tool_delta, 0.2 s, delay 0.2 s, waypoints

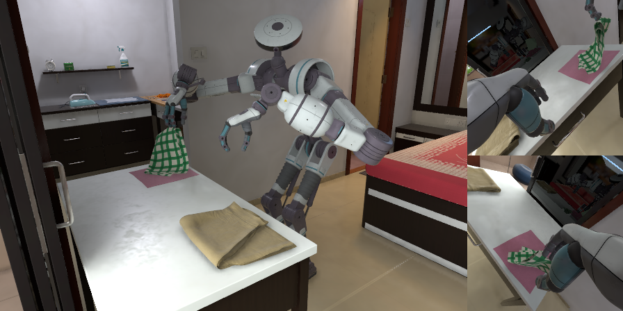R -283 315 1561, 0 100 1, -57 1 -82, 49, tips 21 23 153, 30 93 155, 6 94 155. L -5 365 1273, -14 99 -3, 96 14 25, 50, tips 21 -23 154, 30 -93 155, 6 -93 155. Base. Camera 1394, -1 30 95, 100 3 0

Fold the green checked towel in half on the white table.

R508520479500500483499t500499500i500500500m500500500 L500500500500500502501t500500500i500500500m500500500 B500500500
